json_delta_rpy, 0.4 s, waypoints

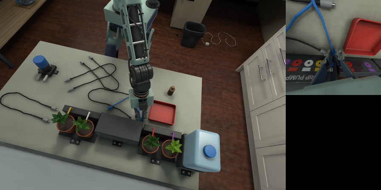R 575 334 24, 26 17 -95, -55 84 0, 12. Base. Camera 790 371 703, -45 -10 -89, -37 93 8

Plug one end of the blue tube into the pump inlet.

{"arm": {"position": {"x": -6.6, "y": -1.2, "z": 15.0}, "rotation": {"roll": -0.1, "pitch": -0.7, "yaw": -4.0}, "grip": 0.00}, "base": {"forward": 0.2, "left": 0.1, "turn_left": 0.0}}
